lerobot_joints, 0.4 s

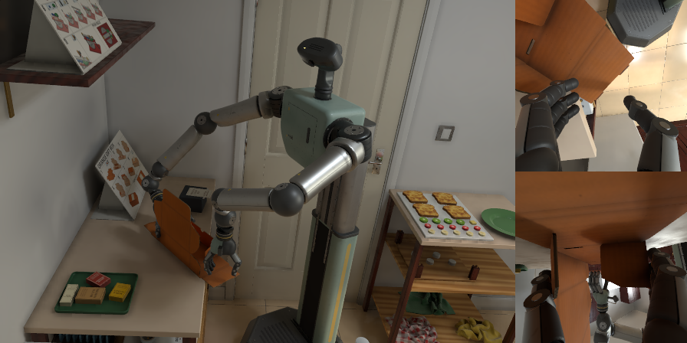R joints 68 35 -129 44 -7 73 -54, 536 -245 895, -22 81 -55, -97 -25 1, 126, tips 0 -83 141, 23 75 146, 0 77 146, -23 78 145. L joints 76 23 -107 93 -68 -14 119, 469 94 907, 0 0 -100, -76 65 0, 68, tips 0 44 145, 23 -41 147, 0 -41 147, -23 -41 146. Torso joints 904. Base. Camera 1047 1286 1972, -45 -78 -44, -88 46 8
{"right_j1.pos": 67.7, "right_j2.pos": 34.8, "right_j3.pos": -129.0, "right_j4.pos": 44.3, "right_j5.pos": -7.1, "right_j6.pos": 72.7, "right_j7.pos": -53.8, "right_grip.pos": 100, "right_thumb_x.pos": 0.0, "right_thumb_y.pos": -82.6, "right_thumb_z.pos": 141.4, "right_index_x.pos": 23.0, "right_index_y.pos": 74.8, "right_index_z.pos": 146.4, "right_middle_x.pos": 0.0, "right_middle_y.pos": 76.6, "right_middle_z.pos": 145.5, "right_ring_x.pos": -23.0, "right_ring_y.pos": 78.0, "right_ring_z.pos": 144.6, "left_j1.pos": 75.7, "left_j2.pos": 23.0, "left_j3.pos": -107.2, "left_j4.pos": 93.2, "left_j5.pos": -67.8, "left_j6.pos": -14.4, "left_j7.pos": 119.1, "left_grip.pos": 54, "left_thumb_x.pos": 0.0, "left_thumb_y.pos": 44.0, "left_thumb_z.pos": 145.0, "left_index_x.pos": 23.0, "left_index_y.pos": -41.5, "left_index_z.pos": 146.6, "left_middle_x.pos": 0.0, "left_middle_y.pos": -41.4, "left_middle_z.pos": 146.5, "left_ring_x.pos": -23.0, "left_ring_y.pos": -41.3, "left_ring_z.pos": 146.3, "t1.pos": 903.7, "forward.pos": 0.0, "left.pos": 0.0, "turn_left.pos": 0.0}

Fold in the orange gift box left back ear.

{"right_j1.pos": 67.8, "right_j2.pos": 35.0, "right_j3.pos": -129.0, "right_j4.pos": 44.6, "right_j5.pos": -7.1, "right_j6.pos": 72.6, "right_j7.pos": -53.8, "right_grip.pos": 100, "right_thumb_x.pos": 0.0, "right_thumb_y.pos": -81.7, "right_thumb_z.pos": 140.7, "right_index_x.pos": 23.0, "right_index_y.pos": 75.7, "right_index_z.pos": 145.4, "right_middle_x.pos": 0.0, "right_middle_y.pos": 76.9, "right_middle_z.pos": 144.6, "right_ring_x.pos": -23.0, "right_ring_y.pos": 79.2, "right_ring_z.pos": 143.7, "left_j1.pos": 75.5, "left_j2.pos": 21.4, "left_j3.pos": -107.7, "left_j4.pos": 79.0, "left_j5.pos": -60.1, "left_j6.pos": -8.8, "left_j7.pos": 106.6, "left_grip.pos": 54, "left_thumb_x.pos": 0.0, "left_thumb_y.pos": 44.4, "left_thumb_z.pos": 145.0, "left_index_x.pos": 23.0, "left_index_y.pos": -41.8, "left_index_z.pos": 146.6, "left_middle_x.pos": 0.0, "left_middle_y.pos": -41.8, "left_middle_z.pos": 146.5, "left_ring_x.pos": -23.0, "left_ring_y.pos": -41.7, "left_ring_z.pos": 146.3, "t1.pos": 903.0, "forward.pos": 0.1, "left.pos": 0.0, "turn_left.pos": 0.0}
